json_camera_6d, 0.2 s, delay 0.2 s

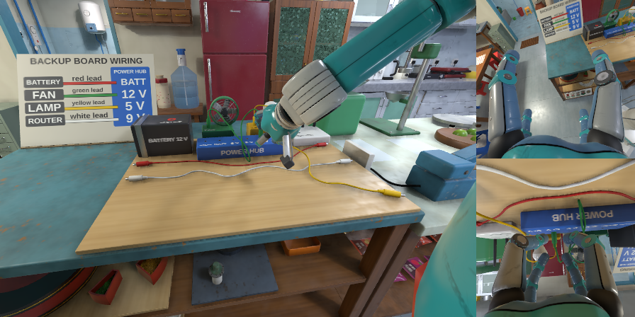R 75 -64 500, -16 14 98, -72 -70 -2, 34, tips 0 -24 123, 24 0 123, 0 24 123, -24 0 123. L -448 -67 -212, -15 4 99, 82 -56 15, 126, tips 0 73 123, 73 0 123, 0 -73 123, -73 0 123. Base. Head -44 28. Camera 270, 0 -88 -47
{"right": {"position": [0.075, -0.064, 0.500], "rotation": [-0.679, 0.701, -0.216, -0.716, -0.698, -0.015], "gripper": 0.034, "thumb": [0.000, -0.024, 0.123], "index": [0.024, 0.000, 0.123], "middle": [0.000, 0.024, 0.123], "ring": [-0.024, 0.000, 0.123]}, "left": {"position": [-0.448, -0.067, -0.212], "rotation": [-0.554, -0.831, -0.050, 0.819, -0.555, 0.147], "gripper": 0.126, "thumb": [0.000, 0.073, 0.123], "index": [0.073, 0.000, 0.123], "middle": [0.000, -0.073, 0.123], "ring": [-0.073, 0.000, 0.123]}, "base": [0.000, 0.000, 0.000], "head": [-0.767, 0.489]}

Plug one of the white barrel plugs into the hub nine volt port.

{"right": {"position": [0.062, -0.062, 0.498], "rotation": [-0.725, 0.652, -0.224, -0.676, -0.736, 0.046], "gripper": 0.034, "thumb": [0.000, -0.024, 0.123], "index": [0.023, 0.000, 0.123], "middle": [0.000, 0.023, 0.123], "ring": [-0.024, 0.000, 0.123]}, "left": {"position": [-0.448, -0.067, -0.212], "rotation": [-0.555, -0.831, -0.050, 0.819, -0.555, 0.147], "gripper": 0.126, "thumb": [0.000, 0.073, 0.123], "index": [0.073, 0.000, 0.123], "middle": [0.000, -0.073, 0.123], "ring": [-0.073, 0.000, 0.123]}, "base": [0.000, 0.000, 0.000], "head": [-0.764, 0.488]}
